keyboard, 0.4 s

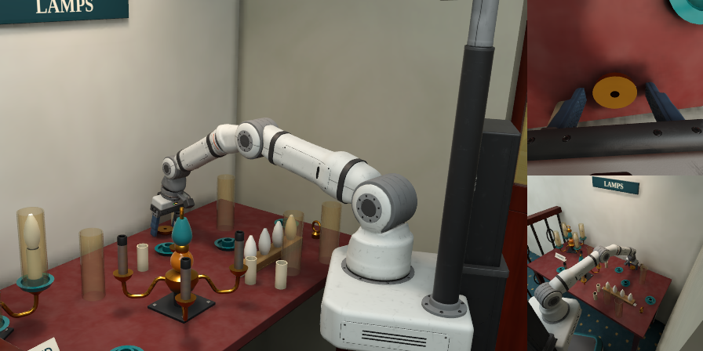R -281 791 1906, -19 97 17, -65 0 -76, 77. Camera 809, 1 30 95, 100 -4 0

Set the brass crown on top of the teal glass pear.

> x29
